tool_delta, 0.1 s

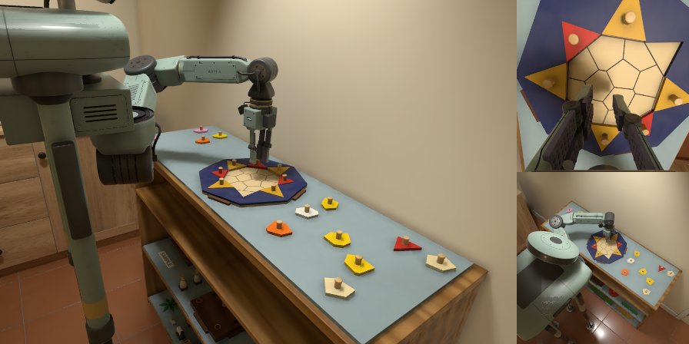R 16 372 948, -1 100 0, -72 0 -69, 26. Base. Camera 457, 2 41 91, 100 -5 0

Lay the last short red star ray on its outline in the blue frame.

R562498499500501503500 B500500500
